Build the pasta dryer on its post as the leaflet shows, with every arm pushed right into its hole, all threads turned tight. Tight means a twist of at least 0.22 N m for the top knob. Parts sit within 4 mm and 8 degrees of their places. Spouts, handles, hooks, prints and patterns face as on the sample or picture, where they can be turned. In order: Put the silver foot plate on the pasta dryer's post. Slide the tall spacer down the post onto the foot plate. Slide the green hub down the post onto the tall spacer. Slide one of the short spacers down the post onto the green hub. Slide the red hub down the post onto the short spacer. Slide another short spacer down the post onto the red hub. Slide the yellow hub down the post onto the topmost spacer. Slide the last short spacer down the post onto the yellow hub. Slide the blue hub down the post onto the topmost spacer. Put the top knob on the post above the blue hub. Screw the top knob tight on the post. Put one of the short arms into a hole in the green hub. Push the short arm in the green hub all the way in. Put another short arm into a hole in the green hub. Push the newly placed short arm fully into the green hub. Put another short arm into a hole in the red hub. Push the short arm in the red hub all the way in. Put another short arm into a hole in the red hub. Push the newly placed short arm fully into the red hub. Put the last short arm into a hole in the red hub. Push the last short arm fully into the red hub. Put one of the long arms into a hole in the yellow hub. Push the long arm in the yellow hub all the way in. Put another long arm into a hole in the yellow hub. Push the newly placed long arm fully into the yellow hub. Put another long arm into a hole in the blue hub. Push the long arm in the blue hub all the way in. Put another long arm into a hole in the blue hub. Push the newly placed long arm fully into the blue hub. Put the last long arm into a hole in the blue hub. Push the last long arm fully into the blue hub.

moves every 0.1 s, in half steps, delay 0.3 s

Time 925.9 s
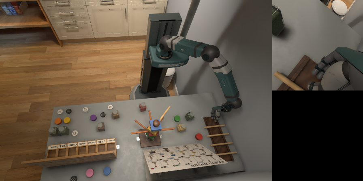C559 R658764343499582443495557582018t515530624i521563626m504564625e616656405

hold
hold
R494504485501500502500
R489508472503500503500
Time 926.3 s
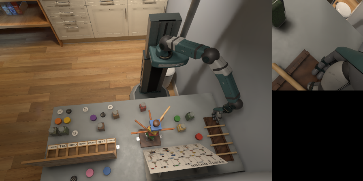C559 R662766342504582444489557582018t515530624i521563626m504564625e617659405

R487514466
R493516471503500501500
R500518477
R505518481
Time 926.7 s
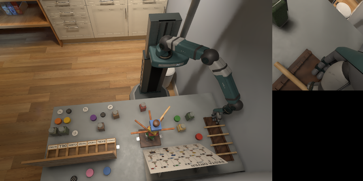C559 R661767339503583444488556582018t515530624i521563626m504564625e617662403

R508520486500500500500
R507518491
R504512494
hold
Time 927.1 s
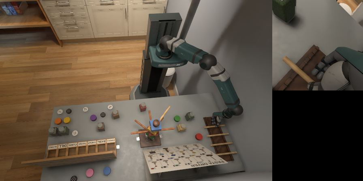C559 R660770335502584445488554583018t515530624i521563626m504564625e617670400

hold
hold
Rt500504500i500494499m500496500
hold
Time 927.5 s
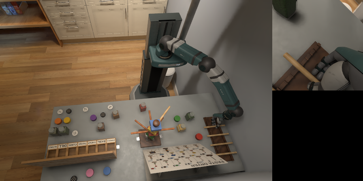C559 R661772333502584446488554583017t515530624i521563626m504562625e617674400

Ri500494500m500496501
Rt500504500i500500501m500496500
Rt500502499i500499499m500501500
Rt501508497i500494497m500498498
Rt501515495i499490496m500496498
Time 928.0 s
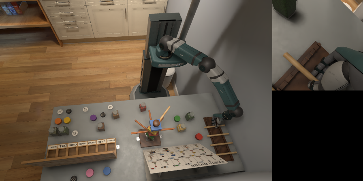C559 R661773333502584446488554583010t515533624i521558626m504558625e617674400

Rt502517494i499489496m500495498
hold
Ri500489496m501495498
hold
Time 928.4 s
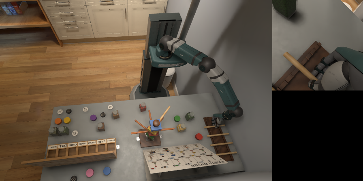C559 R661773333502584446488554583008t515535624i521557625m504558624e617674399

Rt501515495
hold
R500490500
R500470500
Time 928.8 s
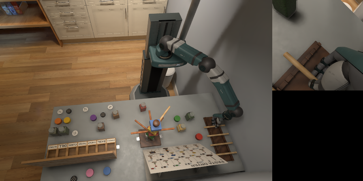C559 R661773333502584445488554583007t516535624i522557625m504557625e617674400

R490452502
R472444504503502501500
R451444506503502503500
R433442509505502502500
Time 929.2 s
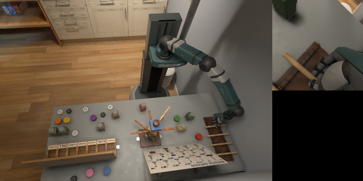C559 R661771333503584445488554583007t515535624i522557625m505557625e617672400

R419438512505502502500
R413436514508502503500
R409436514508504503500
R409436514508504503500
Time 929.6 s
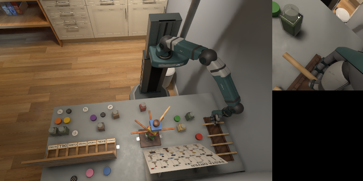C559 R652759334501585447488553584007t515535624i522557625m505557625e612659401

R409434514507504502500
R411434513507506502500
R411434513508506503500
R411436513508508503500
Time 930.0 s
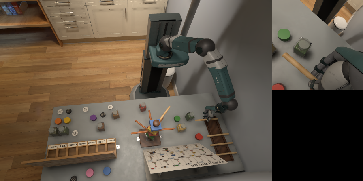C559 R632744337499587451489549587007t515535624i522557625m505557625e601643404

R411436513507508502500
R411434513507508502500
R411434513509508501500
R411434513509508501500t502516495m500494497
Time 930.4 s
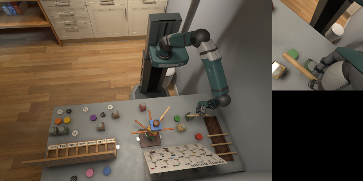C559 R613731340496589455493545589007t515535624i522557625m505557625e590631409

R413436514509510501500
R413436514506512500500
R413436512506512500500
R411438513508512499500
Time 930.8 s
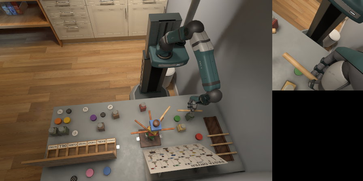C559 R594718343493591460497540592007t515535624i522557625m505557625e580623414

R409444509506514500500
R405454504504520499500
R399470500500524500500
R397486495498528501500
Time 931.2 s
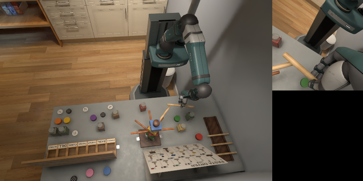C559 R575705346491593465506535593007t515535624i522557625m504557625e571618419

R398504490496530501500
R400518485495532504500
R402528480493534505500
R403534477491534505500
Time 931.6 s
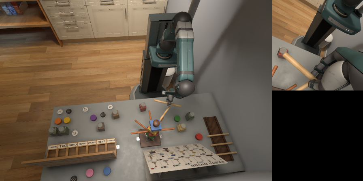C559 R553700345485593467522536591007t515535624i522557625m504557625e563616421

R403536477490532506500
R403536477489530504500
R408536471489526504500
R419536467489520504500
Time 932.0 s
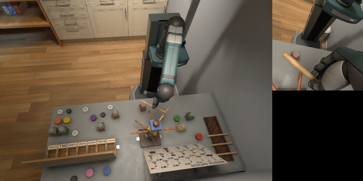C559 R531705341475591467541540582007t515535624i522557625m504557625e555619417

R439534464489512504500
R464528467489502504500
R484518474491496504500
hold
